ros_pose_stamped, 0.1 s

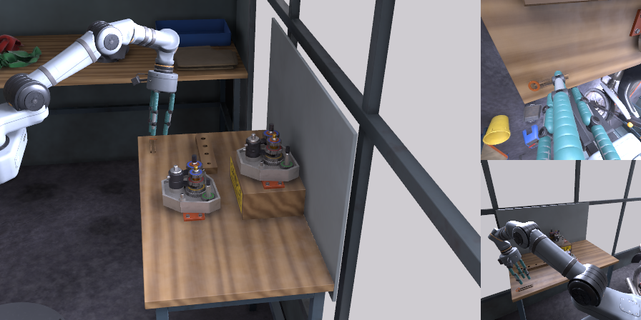R 559 263 65, -16 -28 -95, 59 -80 13, 44. Base. Camera 519 -1633 1020, 15 86 -49, 99 -16 2
pose: {position: {x: 0.5591, y: 0.2635, z: 0.0651}, orientation: {x: 0.940, y: 0.299, z: -0.122, w: 0.110}}
gripper: {position: 0.0440}
base: {forward: 0.0000, left: 0.0000, turn_left: 0.000}

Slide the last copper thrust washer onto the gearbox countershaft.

pose: {position: {x: 0.5493, y: 0.2970, z: 0.0531}, orientation: {x: 0.938, y: 0.299, z: -0.134, w: 0.115}}
base: {forward: 0.0000, left: 0.0001, turn_left: 0.000}
